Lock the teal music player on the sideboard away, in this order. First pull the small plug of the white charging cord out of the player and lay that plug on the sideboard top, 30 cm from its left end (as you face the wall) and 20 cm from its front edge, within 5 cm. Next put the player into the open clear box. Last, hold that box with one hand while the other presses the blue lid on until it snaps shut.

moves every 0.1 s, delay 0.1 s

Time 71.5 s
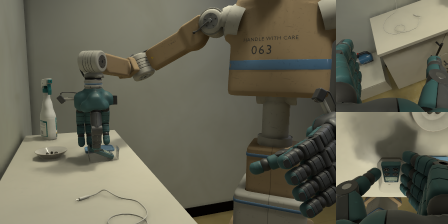C509 R439561489500600500466500594047t500461680i543533684m514533684r486533684l457533684e472497565 L555551384410541486494520598156t500597680i543406684m514406684r486406684l457406684e654540464

Rt500499500i500504500m500504500r500504500l500504500
hold
R502498501t500498500i500503500m500503500r500503500l500503500
R504494502t500495500i500505500m500505500r500505500l500505500
R507490503
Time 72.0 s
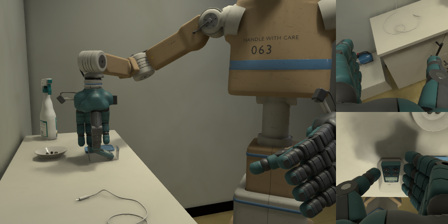C509 R439561489500600500466500594053t500460680i543538684m514538684r486538684l457538684e472497565 L555551384410541486494520598156t500597680i543406684m514406684r486406684l457406684e654540464

R508488503
R508488503
R505492502
hold
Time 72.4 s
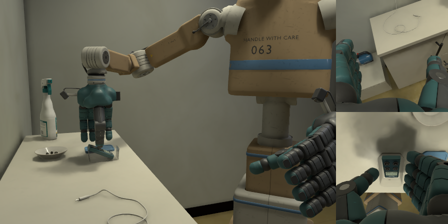C509 R442557490500600500466500594060t500456680i543542684m514542684r486542684l457542684e471493568 L555551384410541486494520598156t500597680i543406684m514406684r486406684l457406684e654540464

hold
hold
R495496500
R487495501
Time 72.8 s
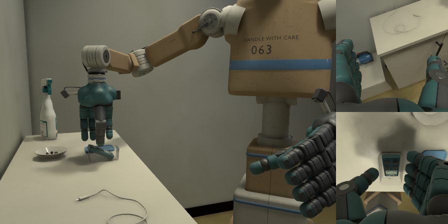C509 R442557490500600500466500594061t500455680i543542684m514542684r486542684l457542684e471493568 L555551384410541486494520598156t500597680i543406684m514406684r486406684l457406684e654540464

R480494502
R476494503
R476496506
R478500511
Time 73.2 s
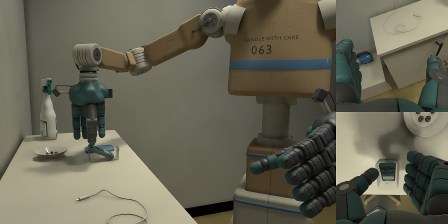C509 R434555490501600500466500594061t500455680i543542684m514542684r486542684l457542684e469491565 L555551384410541486494520598156t500597680i543406684m514406684r486406684l457406684e654540464

R482503513
R487505512
R495507509
R501508506
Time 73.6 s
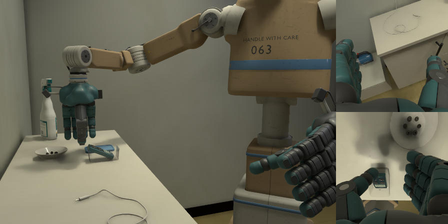C509 R425557495501600500466500594061t500455680i543542684m514542684r486542684l457542684e468489566 L555551384410541486494520598156t500597680i543406684m514406684r486406684l457406684e654540464

R506506504
R509501504
R510498504
R511497505
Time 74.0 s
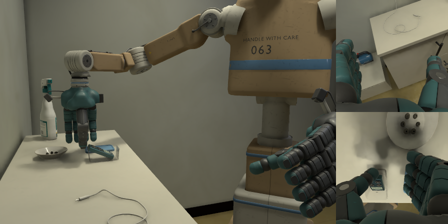C509 R426560497500600500466500594061t500455680i543542684m514542684r486542684l457542684e469490568 L555551384410541486494520598156t500597680i543406684m514406684r486406684l457406684e654540464

R511495504
R510491504500499500500
R511486503
R514484502
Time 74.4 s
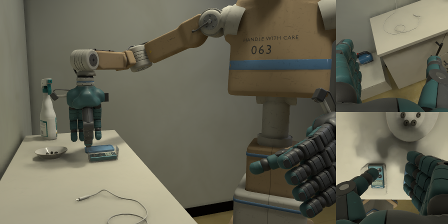C509 R430559498500600500466500594061t500455680i543542684m514542684r486542684l457542684e470487571 L555551384410541486494520598156t500597680i543406684m514406684r486406684l457406684e654540464

R519487502
R524492503
R523496504
R518497503
